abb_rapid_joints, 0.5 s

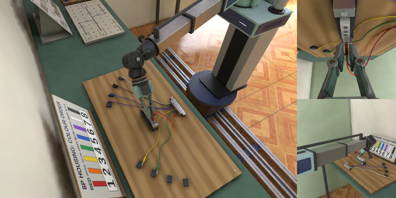R joints -15 84 200 191 -140 76 98, 865 370 70, 0 64 -77, -100 0 0, 10. Torso joints 658. Camera 1098 769 747, -30 -54 -78, -88 47 1
MoveAbsJ [-15.3,83.9,200.0,190.7,-140.2,75.7,97.9], vmax, fine, tool0;
g_MoveTo 9.9;
Set_torso [657.6];

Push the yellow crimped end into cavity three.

MoveAbsJ [-14.8,84.8,197.8,188.4,-140.3,76.3,97.1], vmax, fine, tool0;
g_MoveTo 11.6;
